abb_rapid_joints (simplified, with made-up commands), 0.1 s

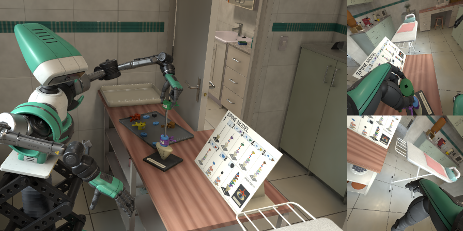R joints 54 132 -50 126 114 -39 2, 370 -456 227, 0 0 -100, 100 0 0, 96, tips 15 -12 123, 21 106 124, 4 106 125, -13 107 122, -28 104 102. L joints 108 57 -77 86 119 -76 -4, 539 193 320, -25 -28 -93, -75 67 0, 29, tips 15 -17 124, 15 -77 125, 7 -45 63, -10 -43 56, -22 -42 51. Torso joints 213. Base. Camera 495 -1348 958, 5 91 -41, 100 -2 7
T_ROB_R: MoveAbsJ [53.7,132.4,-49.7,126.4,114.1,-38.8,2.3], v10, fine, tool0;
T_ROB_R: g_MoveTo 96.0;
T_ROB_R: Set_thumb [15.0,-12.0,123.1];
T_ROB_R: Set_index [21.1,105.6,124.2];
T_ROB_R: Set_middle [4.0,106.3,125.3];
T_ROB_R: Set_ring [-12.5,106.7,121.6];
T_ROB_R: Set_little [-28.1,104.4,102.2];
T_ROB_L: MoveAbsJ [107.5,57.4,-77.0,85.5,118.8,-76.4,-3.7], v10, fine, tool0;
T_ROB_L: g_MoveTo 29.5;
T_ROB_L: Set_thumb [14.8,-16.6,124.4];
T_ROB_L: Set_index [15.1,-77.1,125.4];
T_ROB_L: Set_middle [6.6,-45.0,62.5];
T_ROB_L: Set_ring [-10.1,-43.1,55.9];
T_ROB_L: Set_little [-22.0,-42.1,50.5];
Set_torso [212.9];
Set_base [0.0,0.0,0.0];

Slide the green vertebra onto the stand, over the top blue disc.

T_ROB_L: MoveAbsJ [106.9,57.6,-77.1,85.9,118.6,-75.8,-3.9], v40, fine, tool0;
T_ROB_L: g_MoveTo 14.2;
T_ROB_L: Set_thumb [16.3,-34.6,121.3];
T_ROB_L: Set_index [16.5,-59.7,122.5];
T_ROB_L: Set_middle [6.7,-44.2,63.1];
T_ROB_L: Set_ring [-10.2,-43.3,55.8];
T_ROB_L: Set_little [-21.7,-42.1,50.4];
